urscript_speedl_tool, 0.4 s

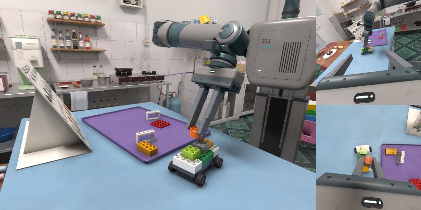R 105 185 464, -37 90 -25, -57 0 82, 30. L 447 27 320, -82 35 45, 52 17 83, 128. Base. Camera 1135, 0 26 97, 100 -1 0

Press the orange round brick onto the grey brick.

speedl(in_tool([-0.014, -0.026, 0.012, 0.01, 0.00, -0.01]), a=5) # right
rq_move(215) # right
speedl(in_tool([0.000, 0.000, 0.000, 0.00, 0.00, 0.00]), a=5) # left
rq_move(0) # left
set_base([0.000, 0.000, 0.000])
